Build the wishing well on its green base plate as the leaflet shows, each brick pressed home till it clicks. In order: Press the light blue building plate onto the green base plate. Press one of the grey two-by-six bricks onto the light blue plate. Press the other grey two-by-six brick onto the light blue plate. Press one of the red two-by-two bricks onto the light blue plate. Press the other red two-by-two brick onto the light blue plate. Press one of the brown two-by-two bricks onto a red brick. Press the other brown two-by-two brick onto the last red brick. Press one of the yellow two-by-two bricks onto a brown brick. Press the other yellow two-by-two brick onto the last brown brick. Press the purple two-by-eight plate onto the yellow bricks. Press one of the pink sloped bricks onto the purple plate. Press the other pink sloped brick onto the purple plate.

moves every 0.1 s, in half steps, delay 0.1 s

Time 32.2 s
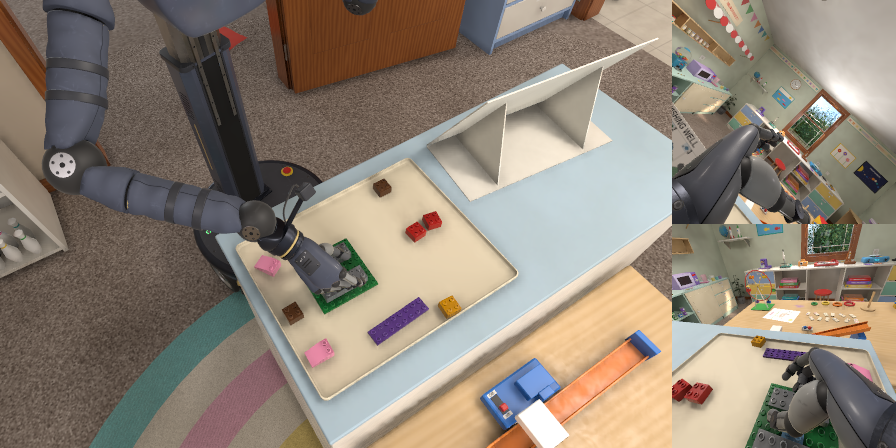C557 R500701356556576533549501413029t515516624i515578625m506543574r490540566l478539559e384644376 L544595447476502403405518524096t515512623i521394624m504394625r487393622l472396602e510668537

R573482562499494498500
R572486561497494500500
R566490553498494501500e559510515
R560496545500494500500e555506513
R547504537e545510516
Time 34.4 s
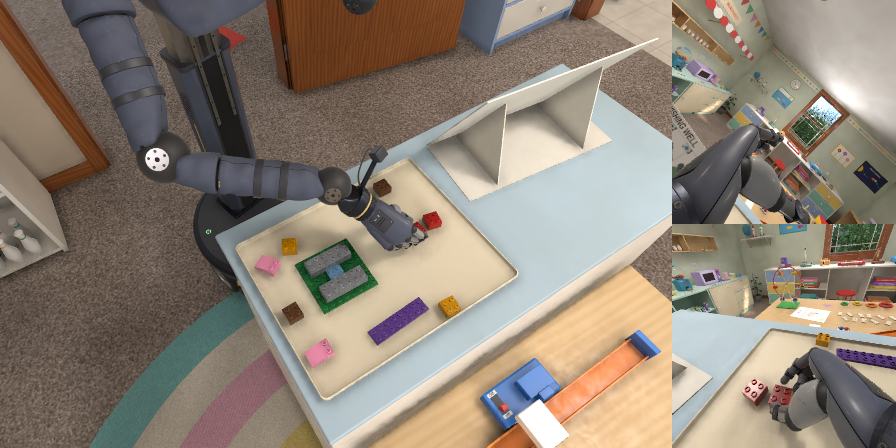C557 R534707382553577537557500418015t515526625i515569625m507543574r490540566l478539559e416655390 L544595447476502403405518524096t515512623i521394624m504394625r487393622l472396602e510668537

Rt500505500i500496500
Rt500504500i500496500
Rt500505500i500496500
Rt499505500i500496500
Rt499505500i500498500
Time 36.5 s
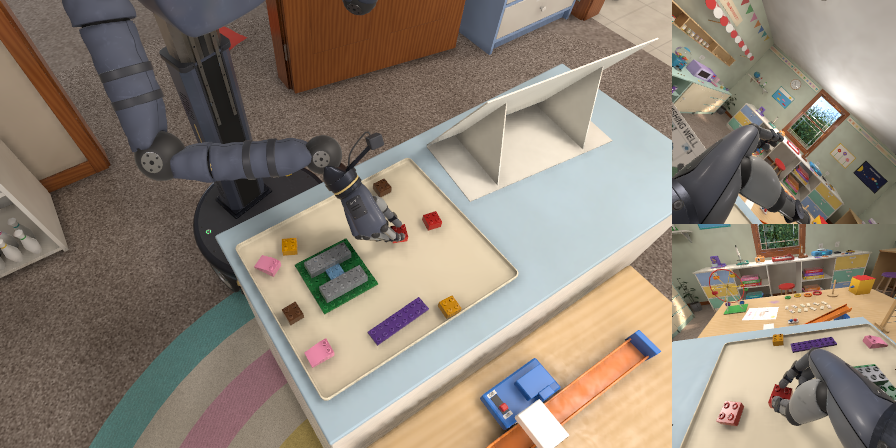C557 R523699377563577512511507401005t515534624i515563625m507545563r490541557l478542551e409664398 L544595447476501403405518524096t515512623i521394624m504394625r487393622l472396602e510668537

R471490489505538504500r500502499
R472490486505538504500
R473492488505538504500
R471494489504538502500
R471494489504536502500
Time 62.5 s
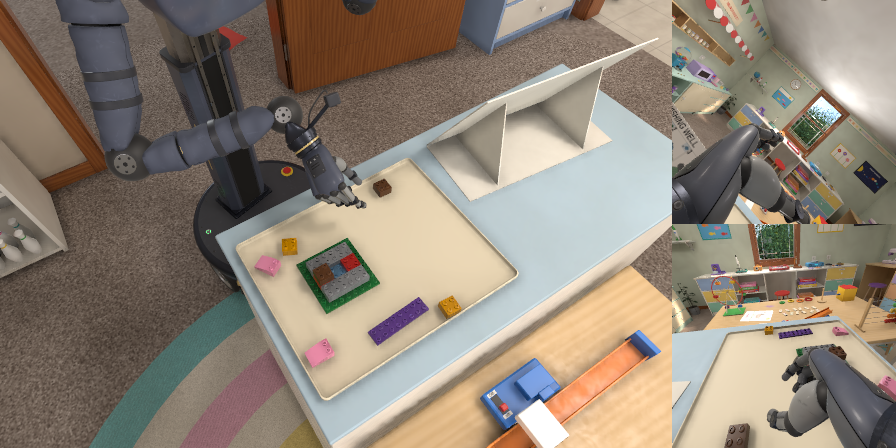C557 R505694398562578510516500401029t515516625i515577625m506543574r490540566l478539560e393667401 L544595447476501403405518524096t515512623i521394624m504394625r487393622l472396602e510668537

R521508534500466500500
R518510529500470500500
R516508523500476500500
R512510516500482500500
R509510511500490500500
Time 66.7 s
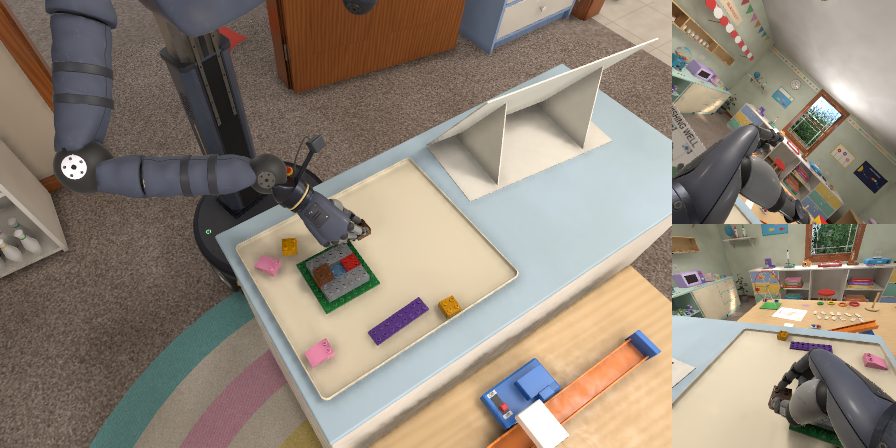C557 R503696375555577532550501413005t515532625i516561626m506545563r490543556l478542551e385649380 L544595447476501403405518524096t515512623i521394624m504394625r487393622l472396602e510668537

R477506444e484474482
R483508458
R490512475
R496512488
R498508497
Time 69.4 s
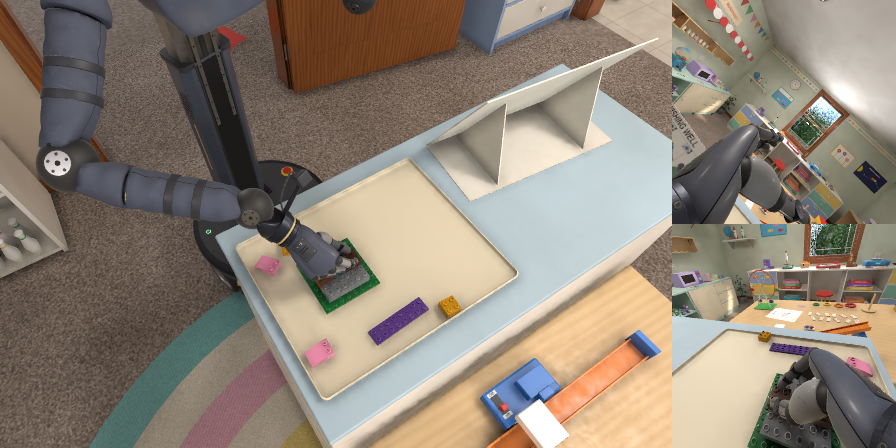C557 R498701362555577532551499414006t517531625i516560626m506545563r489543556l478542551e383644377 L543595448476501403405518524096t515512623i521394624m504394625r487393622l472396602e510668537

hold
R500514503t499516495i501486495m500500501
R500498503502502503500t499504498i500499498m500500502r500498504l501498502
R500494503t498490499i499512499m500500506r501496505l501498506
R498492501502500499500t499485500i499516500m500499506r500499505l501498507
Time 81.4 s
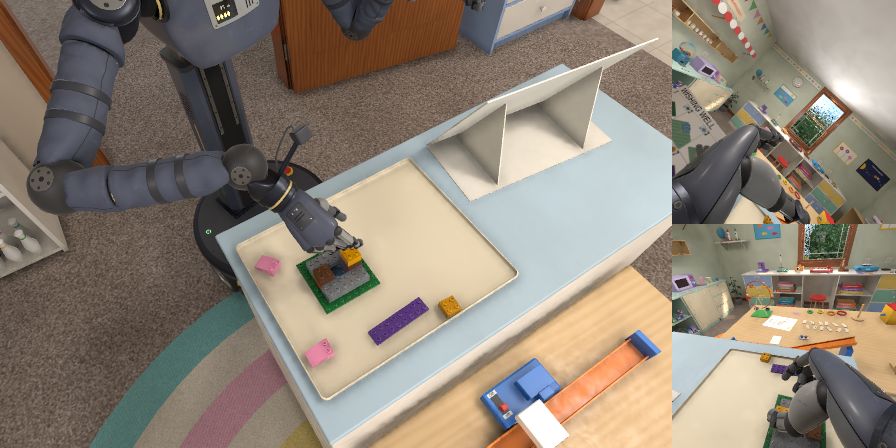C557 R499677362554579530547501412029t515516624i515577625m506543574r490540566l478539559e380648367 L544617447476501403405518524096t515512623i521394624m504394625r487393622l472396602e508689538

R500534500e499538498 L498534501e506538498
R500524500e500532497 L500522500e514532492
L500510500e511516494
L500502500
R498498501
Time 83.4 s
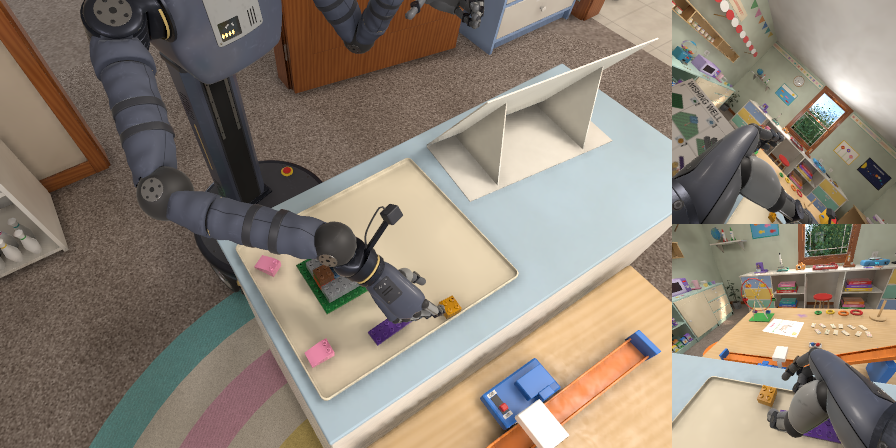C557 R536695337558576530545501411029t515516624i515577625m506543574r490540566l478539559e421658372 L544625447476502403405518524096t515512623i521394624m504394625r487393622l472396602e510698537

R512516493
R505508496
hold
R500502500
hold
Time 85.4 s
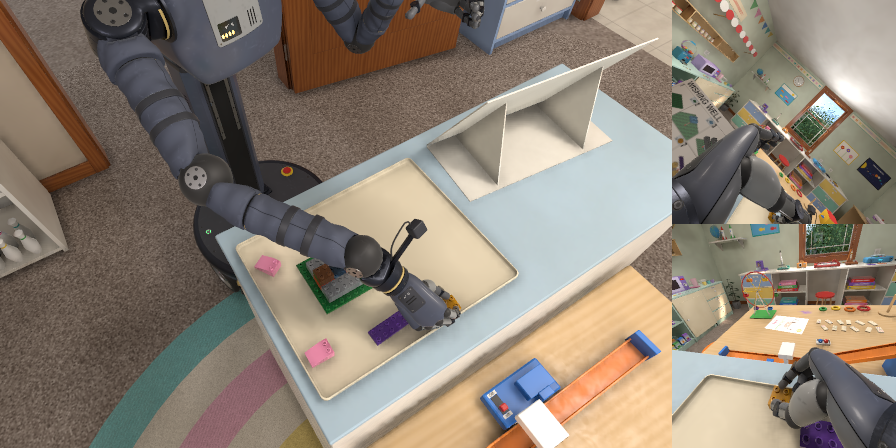C557 R546707339559576529545500411007t516530624i516561626m506543574r490540566l478539559e435660380 L544625447476502403405518524096t515512623i521394624m504394625r487393622l472396602e510698537

Rt500501499i500498499
Rt500506498i501492497m500500499r500500499l500500499
Rt501507498m500500497r500500497l501501498
Rt500508498i501492497l501500497
Rt501509498i502491497m500500497r500500497l501500497
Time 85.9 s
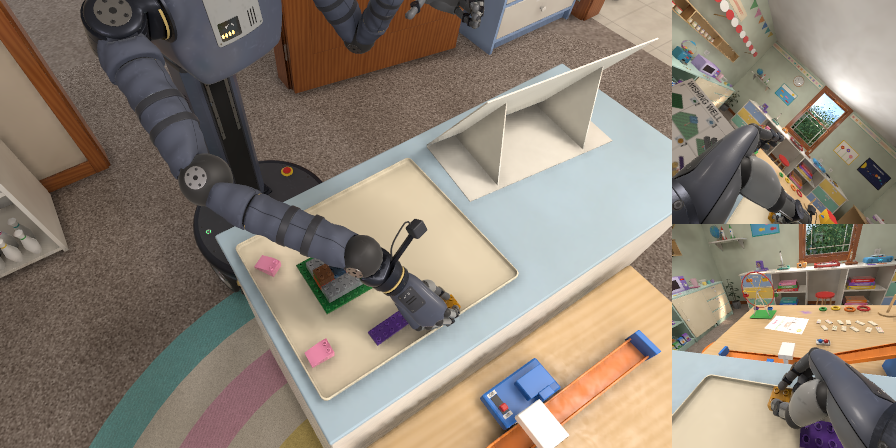C557 R546707338559576529545500411006t515530624i516559626m506544572r490540564l479539558e435660380 L544625447476502403405518524096t515512623i521394624m504394625r487393622l472396602e510698537

Rt501511497i502490496m500500497r500500497
R500490500t501512497i502489496m500500497l500501498
R498476501t501513497i502487496m500500497r500501497l500501498
R494452502t501514496i502486495m500500497l500501498
R487434503t501515496i502485495m500500497r500501498l500501498
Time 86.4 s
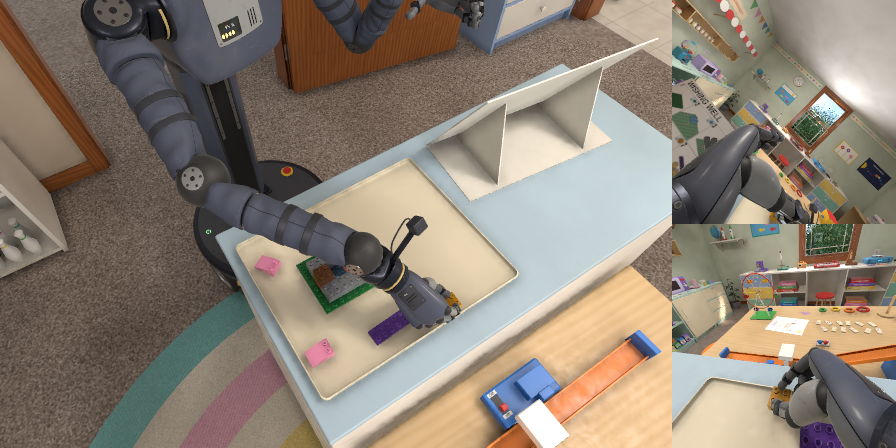C557 R546704339559576529545500411006t516530625i516559626m506544568r490541560l479540554e434660379 L544625447476501403405518524096t515512623i521394624m504394625r487393622l472396602e510698537

R471422505500498500500t501516495i502484494m500500497r500501498l500501498e452478464
R455418510e435478459
R434428516502498499500m500501498r500501498l500501498e419486461
R418444521502496499500
R407466524
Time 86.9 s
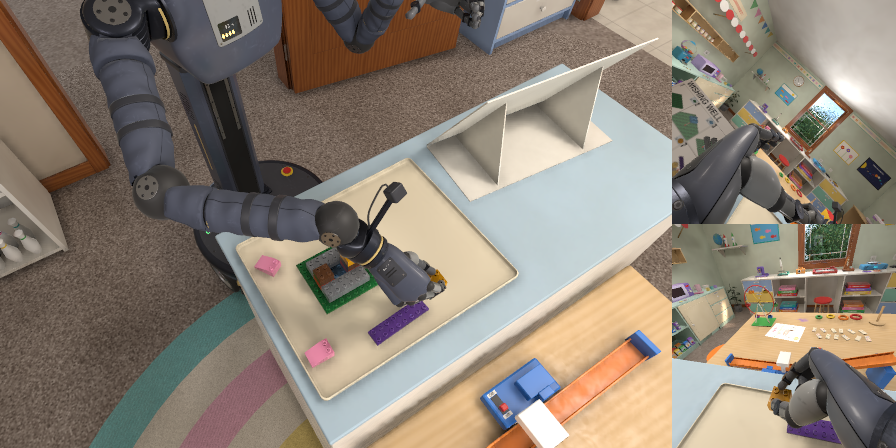C557 R534684342559575530545500411006t515530625i516559626m506545564r490542557l478542551e418655370 L544625447476501403405518524096t515512623i521394624m504394625r487393622l472396602e510698537

R403482525
R401500526503496500500
R400510524
R402520523503496500500e396494502
R404528523m500500499r499501499e399486507
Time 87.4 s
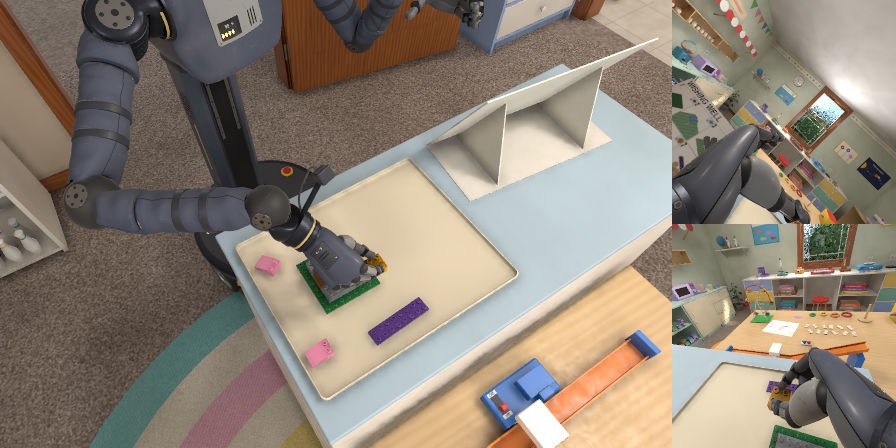C557 R507681348558575531547500412006t515530625i516559626m506545564r490542556l478542551e390656366 L544625447476501403405518524096t515512623i521394624m504394625r487393622l472396602e509697537

R414534523
R428536518500496500500
R445534514
R460532511503498500500
R476524506
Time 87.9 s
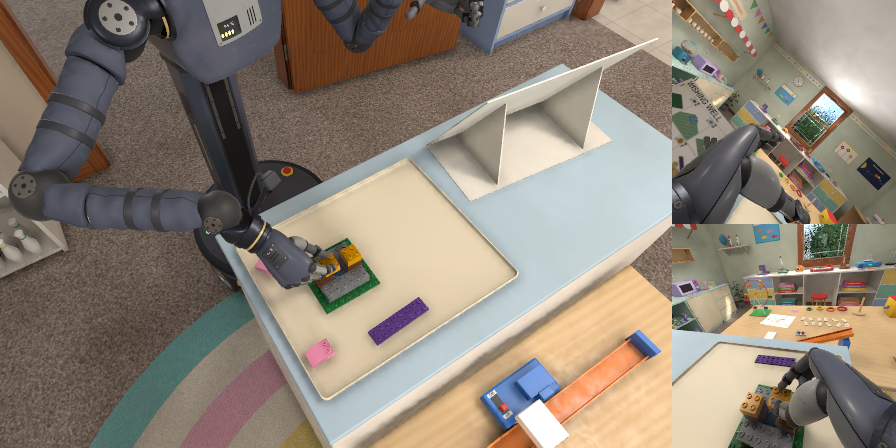C557 R487690353558575532549500413006t515530625i516559626m506545563r489543556l478542551e368653369 L544625447476501403405518524096t515512623i521394624m504394625r487393622l472396602e509697537

R491518502
R498510501
hold
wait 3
R500504500
R500508500
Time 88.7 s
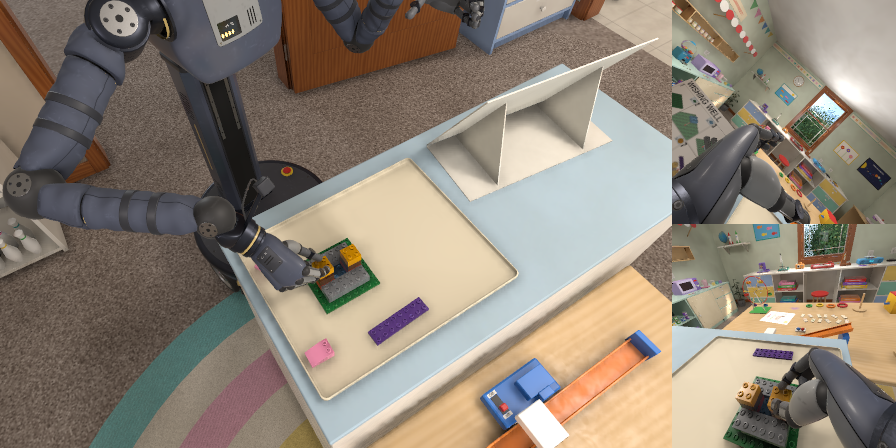C557 R485694354558575533549501413006t515530625i516559626m506545563r489543556l478542551e365653370 L544625447476502403405518524096t515512623i521394624m504394625r487393622l472396602e509697537

R498508501
R498506501
R497502500
R498500497
R502500496
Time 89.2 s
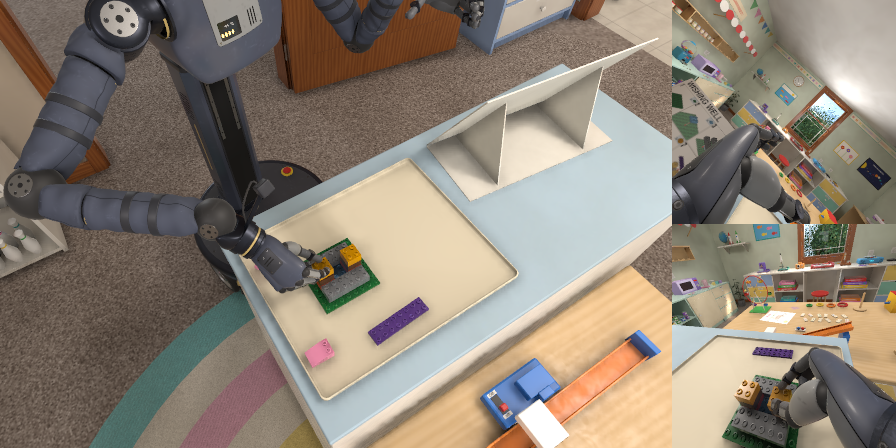C557 R484695354558575533549501413006t515530625i516559626m506545563r489543556l478542551e365654371 L544625447476501403405518524096t515512623i521394624m504394625r487393622l472396602e509697537

hold
R504500502
R502500503
R500502503
R498504501
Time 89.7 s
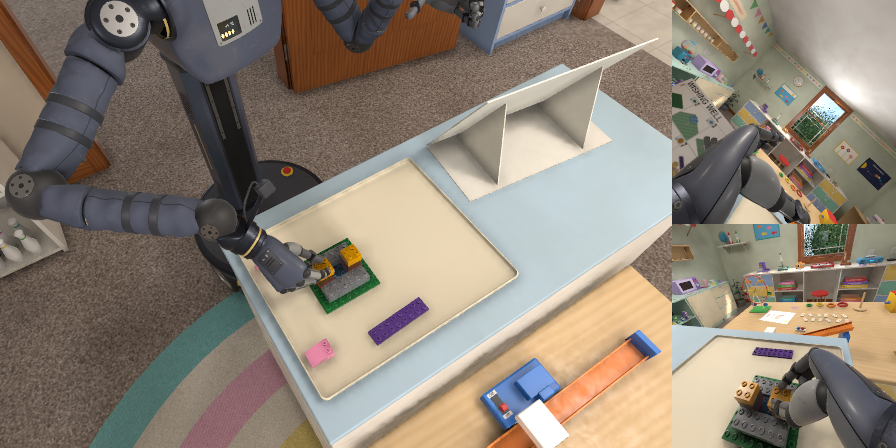C557 R485695354558575533549501413006t515530625i516559626m506545563r489543556l478542551e365654371 L544625447476502403405518524096t515512623i521394624m504394625r487393622l472396602e509697537

R497514500500500503500
R500524500498500504500
R500534500
R500536500498500504500
R498538501
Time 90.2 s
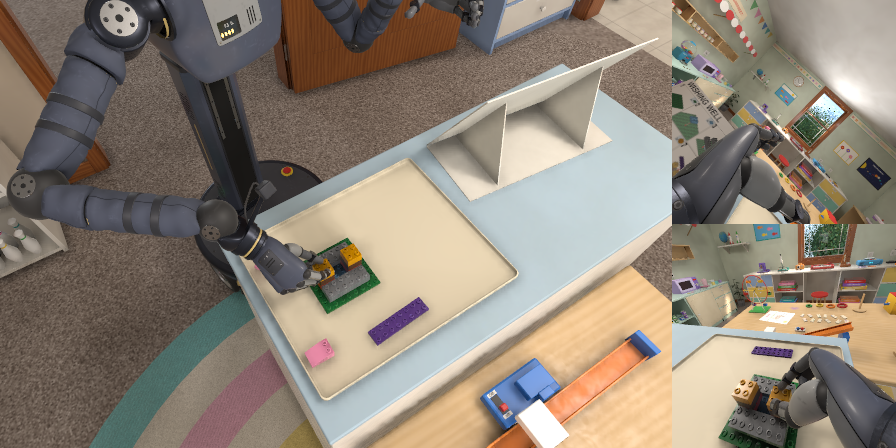C557 R485697354558575532549500413007t517530625i516559625m506545563r489543556l478542551e365655371 L544625448476501403405518524096t515512623i521394624m504394625r487393622l472396602e509697537

R498538501502500506500
hold
hold
R500516503504502505500i502486495
R498500501504502502500t498510497i500493497m500500502r500499502l500499501
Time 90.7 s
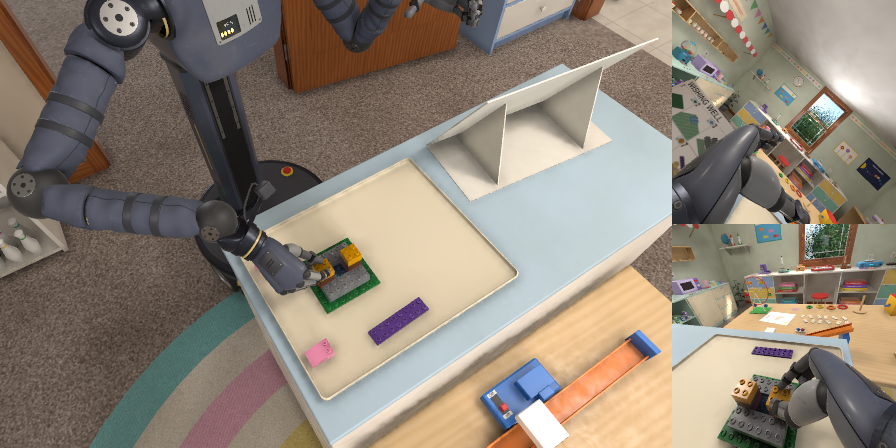C557 R485697354558575532550499413007t518530625i517558625m506545563r489543556l478542551e365655371 L543625448476501403405518524096t515512623i521394624m504394625r487393622l472396602e509697537

R500494503503500500500t498496499i499507499m500500504r500499503l501498505
R501492502t498488500i498517500m500499509r500498508l500499506
R502486499t499485500i499518500m500499505r500499505l501498507
R505482494m500500503
R523480480500498500500t500496500i500504500m500500504r500500502
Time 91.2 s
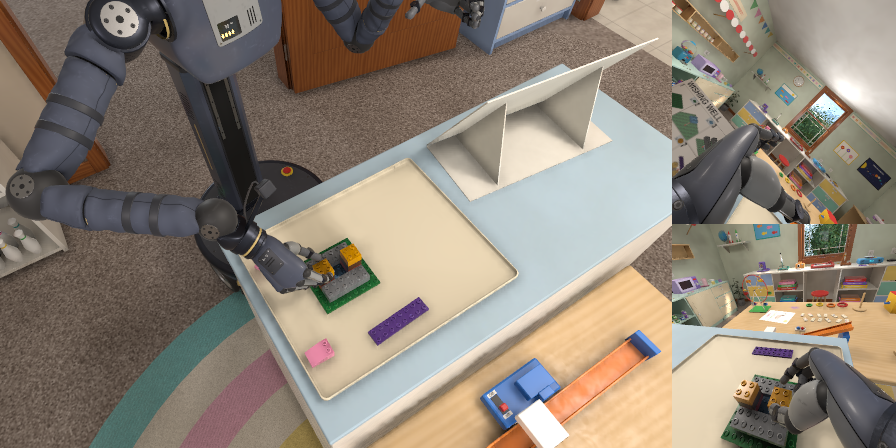C557 R485695354557575533549501413023t515521624i515573625m506544570r490541563l478540557e365654371 L544625447476501403405518524096t515512623i521394624m504394625r487393622l472396602e509697537

R540484464500496500500
R556496452498496501500r500500502e562504482
R566506441498496501500r500500502e575504482
R569514439498496501500
R566520441497496500500
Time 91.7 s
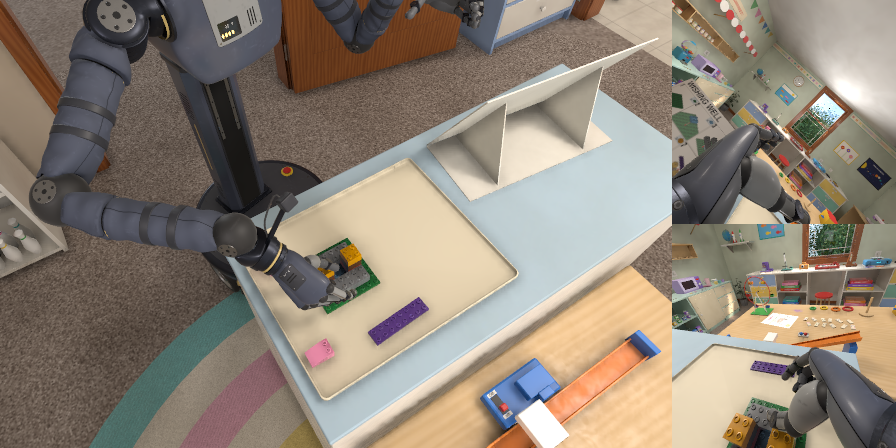C557 R497693343556575535552501415029t515516624i515577625m506544574r490541565l479539559e379655367 L544625447476502403405518524096t515512623i521394624m504394625r487393622l472396602e510698537

R559524449497496500500
R551526458
R541526468497498500500
R530522477
R517518487
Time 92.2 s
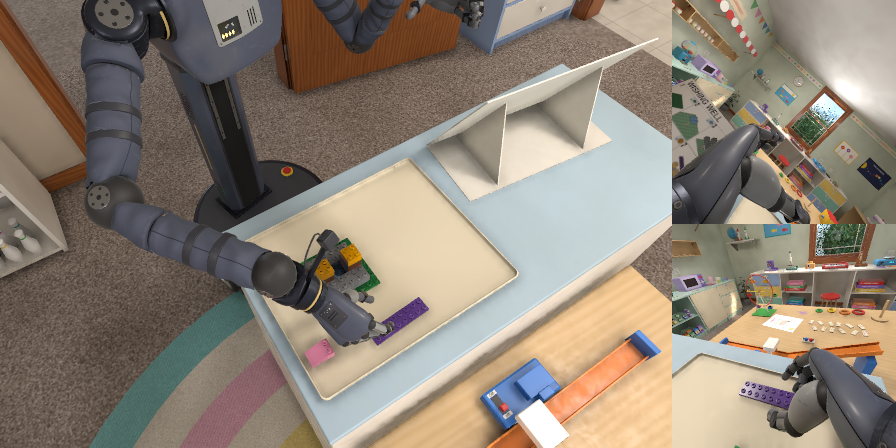C557 R512699330554576536556500417029t515517624i515577625m506544574r490541566l479539559e399658367 L544625447476502403405518524096t515512623i521394624m504394625r487393622l472396602e510698537

R511512494500500500500
R504506499
hold
hold
hold
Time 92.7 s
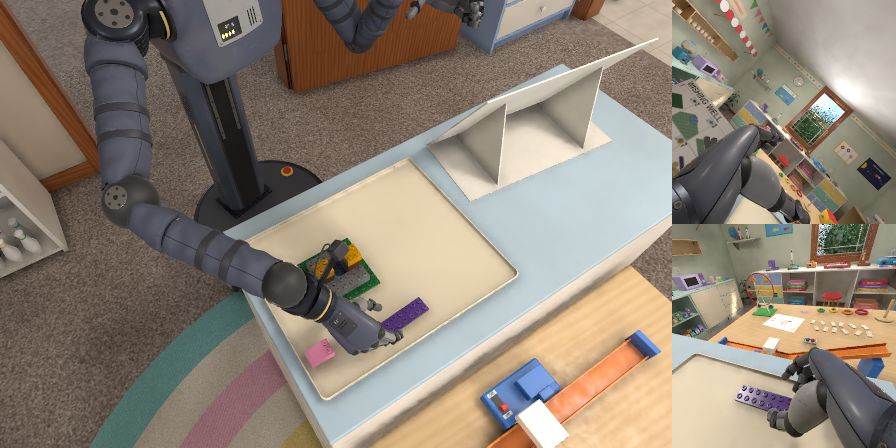C557 R515702328554576536556500417029t515517624i515577625m506544574r490541566l479539559e404659368 L544625447476502403405518524096t515512623i521394624m504394625r487393622l472396602e510698537

hold
R512518509t500505500i500495500
R522534516
R526536518i500495500
R521530514t500504500i500495500
R513522510
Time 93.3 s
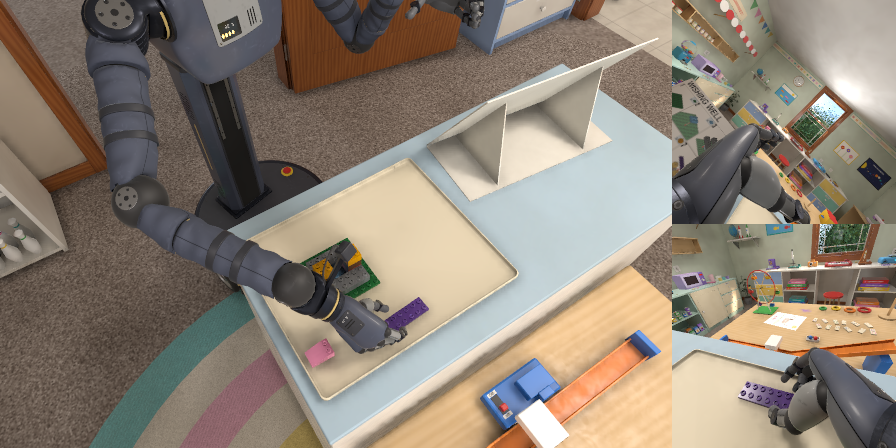C557 R519707331554576536556500417022t516521624i515573625m506544574r490541566l479539559e408662370 L544625447476502403405518524096t515512623i521394624m504394625r487393622l472396602e510698537

R508512507t499504500i499495500
R504504502t499504500i499495500
Rt500504500i500495500
R500500500t500504500i500495500
Rt500504500i501495500
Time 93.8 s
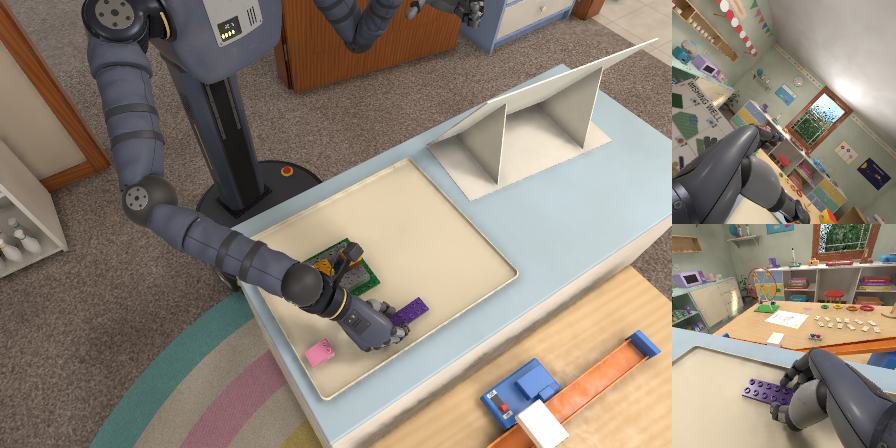C557 R521711332554576536556500417013t515526624i515565626m506544574r490541566l479539559e410663371 L544625447476502403405518524096t515512623i521394624m504394625r487393622l472396602e510698537

Rt500504500i501495500
Rt500504500i501494500
Rt500505500i500498500
Rt500501499i500497499
Rt500506498i501492497m500500499r500500499
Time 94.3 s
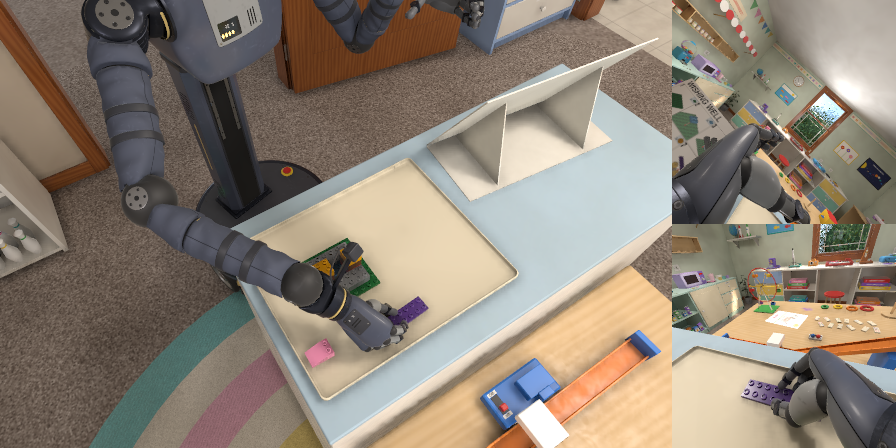C557 R521711332554576536556500417006t515531625i516561626m506544574r490541566l479539559e410663371 L544625447476501403405518524096t515512623i521394624m504394625r487393622l472396602e510698537

Rt500512496i502486495m500500497r500500497l501501498
Rt501516495i503483494
Rt501512497i502488496m500500497r500500497l501500497
Rt500507498i501492497m500500497r500500497l501500497
R500490503500502500500m500500497
R496478505i501492498m500500497r500500497l500500498
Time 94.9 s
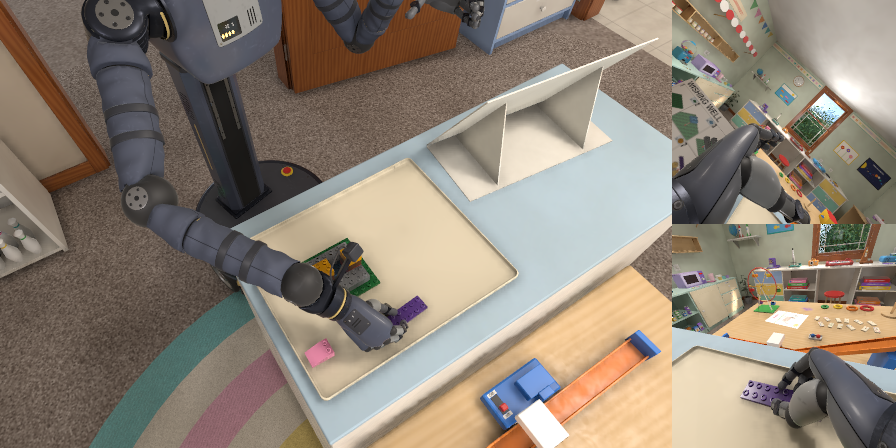C557 R521710333554576536556500417006t515530624i516559625m507544570r490541561l479539556e410663371 L544625447476502403405518524096t515512623i521394624m504394625r487393622l472396602e510698537

R484462512m500500497l500500498
R470452526500502500500e445478482
R452446540t500509498i501492497m500500497r500501498l500501499
R441446551502502499500t501510497i502490496m500500497l500501499
R433454557502504499500t501512497i502488496r500501498l500501499
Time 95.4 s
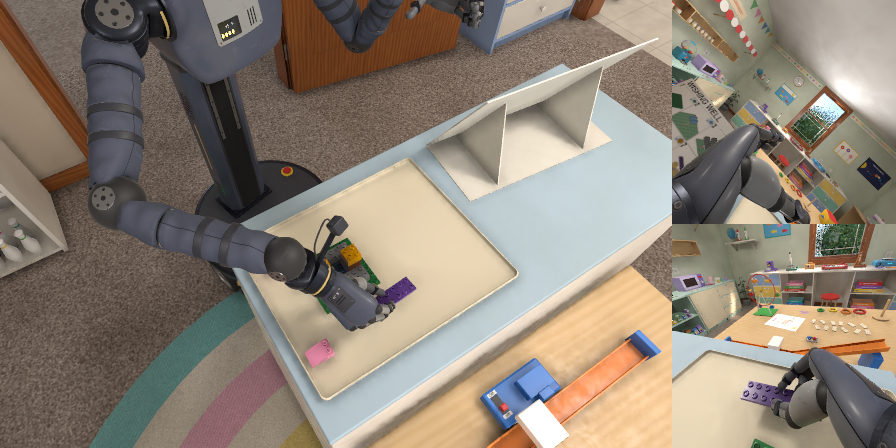C557 R513699339555576534554499416006t515530624i516559626m507544565r490541558l479540553e398659367 L544625447476501403405518524096t515512623i521394624m504394625r487393622l472396602e509697537

R432462560502504499500t501514496i502487495m500501498r500501498l500501499
R436472557t502515496i502485495l500501499
R442480552502502499500t501516495i502484494r500501499l500501499
R453492541r500501499
R464504533
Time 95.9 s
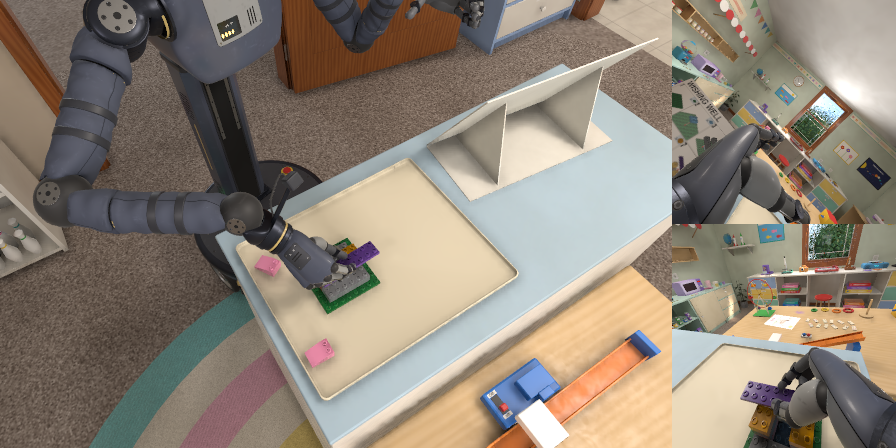C557 R496690354557575532550499414006t515530624i516559626m507545563r490542556l478542551e377657368 L544625447476501403405518524096t515512623i521394624m504394625r487393622l472396602e509697537

R479510519501500502500t502516495
R491512507t502512497i502488496
Rt501507498i501492497
hold
Rm500499501r500500501
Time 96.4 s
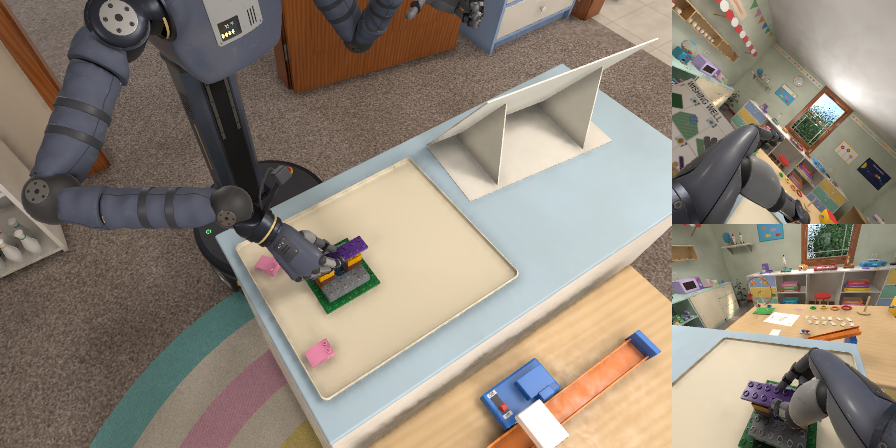C557 R492692358557576533550500413007t515530624i516559626m507545563r490543556l478542551e371657369 L544625447476502403405518524096t515512623i521394624m504394625r487393622l472396602e509697537

R498500501l501500501
hold
R500500500
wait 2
R503504500e503498498
R504508502498502501500e506500498
R501508502
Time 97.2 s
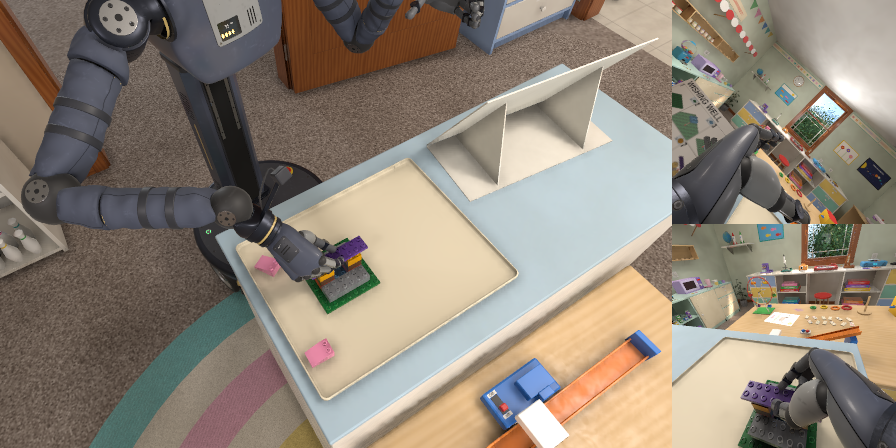C557 R492693358557576533550500414007t515530624i516559625m507544564r490543557l479542552e371656369 L544625447476501403405518524096t515512623i521394624m504394625r487393622l472396602e509698537

R498504501
R497502500
R498502497
R500502497
R503502498t500509498
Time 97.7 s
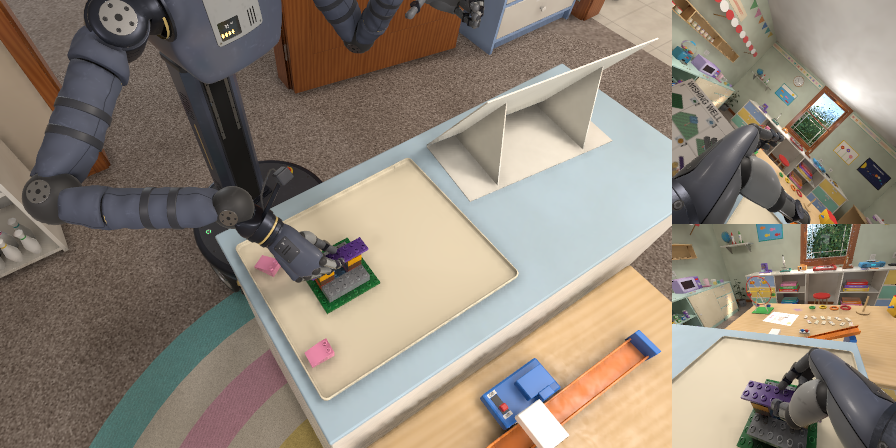C557 R492694358557576532550499413007t515530624i516559625m507544564r490543557l479542552e371656369 L544625447476501403405518524096t515512623i521394624m504394625r487393622l472396602e509697537

R503502500t501511497i502490497
R502502503t501512497i502489497m500501499r499500499l500500499
Rt501514496i502487496
R498506501t501515496i502486495
R498514501501500502500t501517495i503484494r500501499
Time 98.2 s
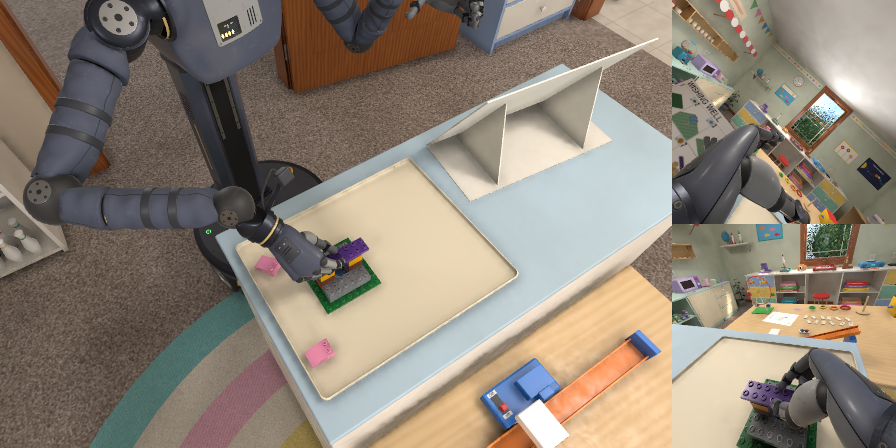C557 R492694358557576532549499413007t516530624i516559626m507545563r490543556l478542551e372657369 L544625447476502403405518524096t515512623i521394624m504394625r487393622l472396602e509697537

R500524500500500503500
R500534500498500504500i502484494
R501540502499500506500
R501548502
R501552502501500507500
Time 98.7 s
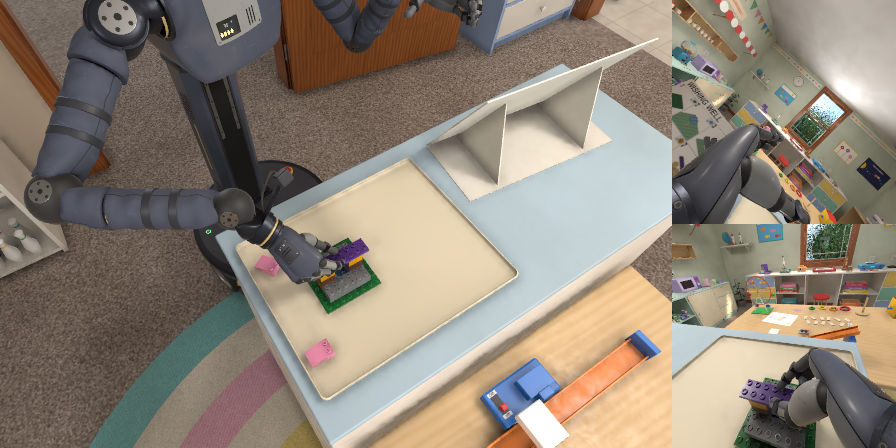C557 R492695358557576531550498413007t518530624i518559626m507545563r490543556l478542551e372658370 L543624448476501403405518524096t515512623i521394624m504394625r487393622l472396602e509697537

R501554502
hold
hold
R500526503504502505500t498514496i501487495m500500501r500500501
R500502503505502504500t497503498i499499498m500499505r500499502l501498502
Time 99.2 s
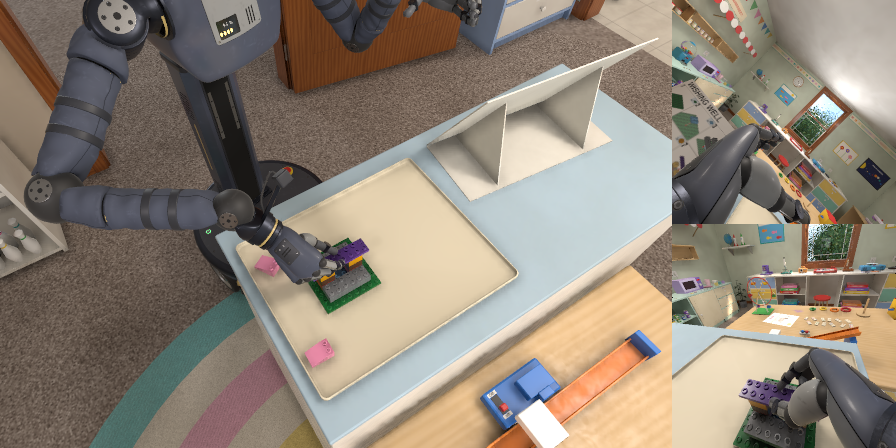C557 R492695358557576531550497414006t519530624i518559626m507545563r490543556l478542551e372658370 L543624448476501403405519524096t515512623i521394624m504394625r487393622l472396602e509698537

R500496503504502502500t496490500i498512500m499500507r500499505l500499504
R500492503t497486500i498517500m499498508r500498505l501498505
R498484497t498484500i498519500m500499507l500499504
R496476488t499492500i499509499m500499504r500500502l500500502
R487478464i499502500r500500502l500500502
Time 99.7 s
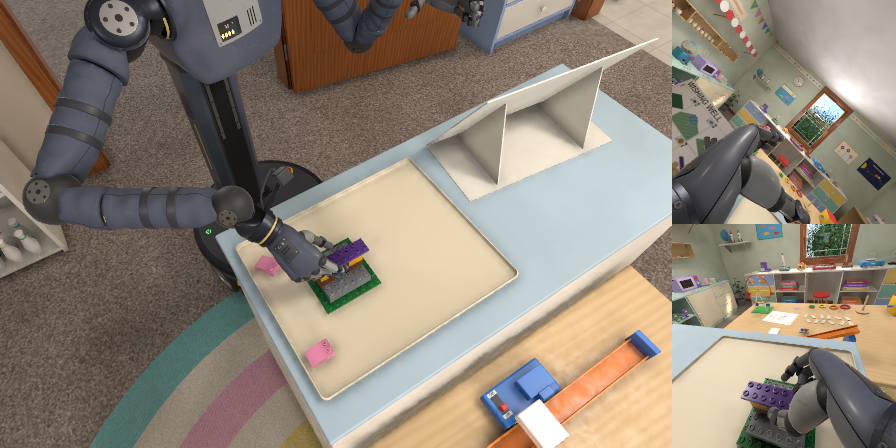C557 R491693358556576532549500413028t515517624i515577625m506543573r490541562l478539556e371657369 L544625447476501403405518524096t515512623i521394624m504394625r487393622l472396602e510698537

R478480439r500500502
R469490418t500501500r500500502l500500502
R465502406r500500502e489472493
R466512400l501500501
R467516402r500499501
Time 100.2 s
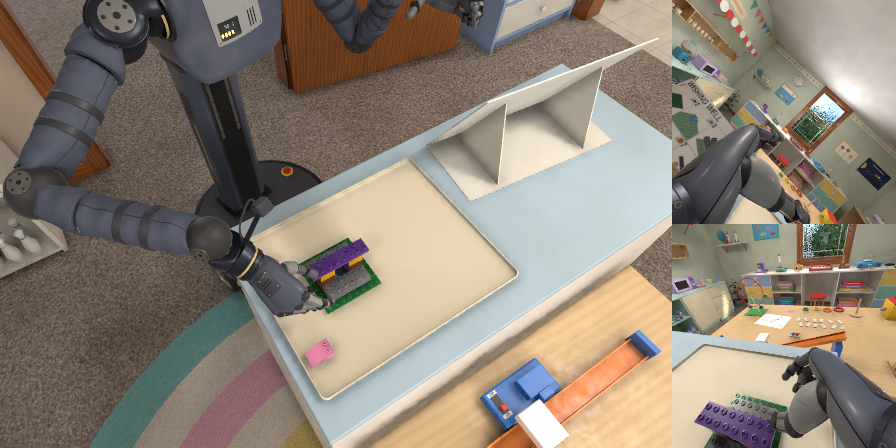C557 R484690337556576532549500413029t515516624i515578625m506543574r490541565l478540559e368650368 L544625447476501403405518524096t515512623i521394624m504394625r487393622l472396602e510698537

R470522412r500499501
R473524422
R481526439
R489526456
R495522474498500501500
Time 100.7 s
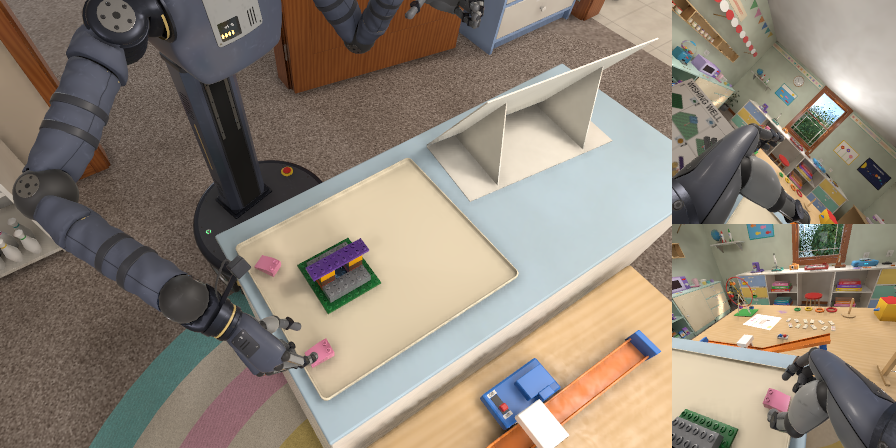C557 R477697316556576532549500413029t515516624i515578625m506543574r490540566l479539559e372651367 L544625447476502403405518524096t515512623i521394624m504394625r487393622l472396602e510698537

R499516488
R499508496
hold
hold
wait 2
R512516509t500504500i500495500
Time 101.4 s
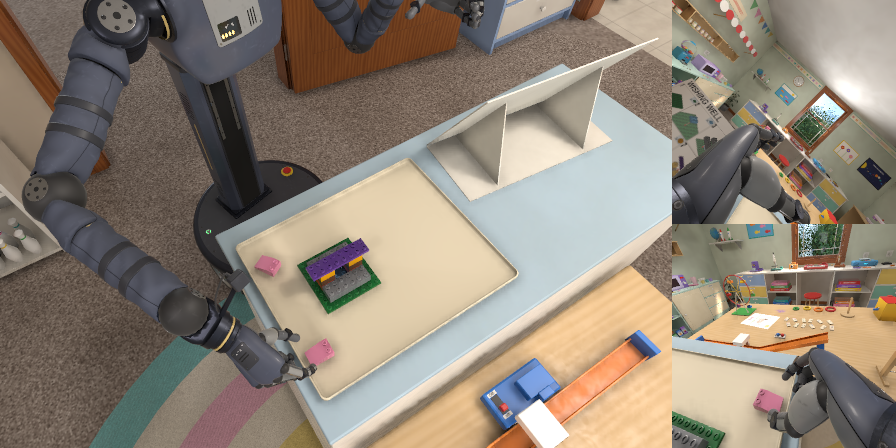C557 R477700313556576532549500413029t515516624i515578625m506543574r490540566l479539559e374653367 L544625447476502403405518524096t515512623i521394624m504394625r487393622l472396602e510698537

R524532514
R527536515t500504500i500494500
R523530513t500503500i500494500
R516520511t500503500i500494500
R509512505t500503501i500494500
